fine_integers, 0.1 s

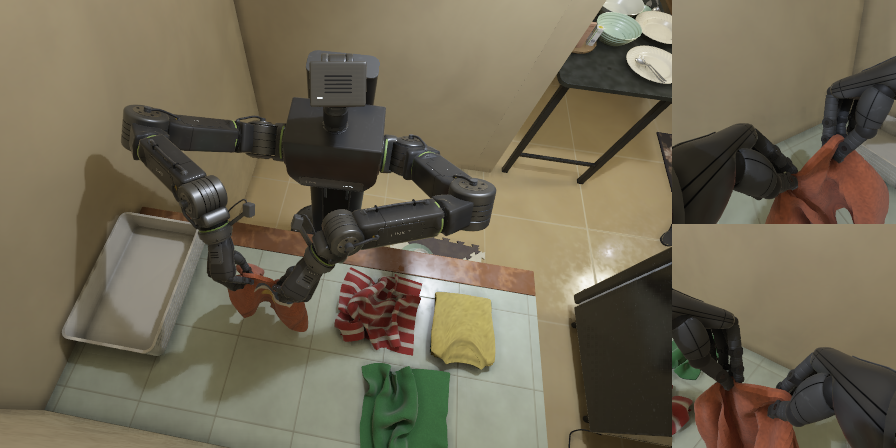R 510 -131 1154, 1 40 -91, 100 -3 0, 2, tips 13 29 106, 18 43 106, 1 43 106, -11 39 103, -23 40 92. L 514 -64 1146, -11 -53 -84, -98 20 0, 0, tips 13 -34 105, 19 -44 106, 3 -43 106, -11 -38 103, -24 -40 91. Base. Camera 747 70 1909, -46 -4 -89, -12 99 2
51003,-13087,115440,-20235,-19650,-4293,152,1274,2924,10572,1849,4328,10589,87,4343,10638,-1102,3907,10302,-2276,3980,9169,51438,-6408,114635,16827,-20537,4971,0,1264,-3417,10490,1869,-4406,10612,276,-4290,10642,-1062,-3797,10251,-2370,-3995,9132,0,0,0

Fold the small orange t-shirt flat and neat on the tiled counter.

51026,-13089,115566,-20231,-19775,-4180,0,1705,6399,8874,1562,2500,9705,416,3321,10040,-1064,3782,10243,-2353,4059,9161,51521,-6403,114632,16794,-20474,4990,51,1701,-6803,8548,1530,-2339,9615,415,-3230,10040,-1057,-3858,10242,-2355,-3984,9126,1,4,3
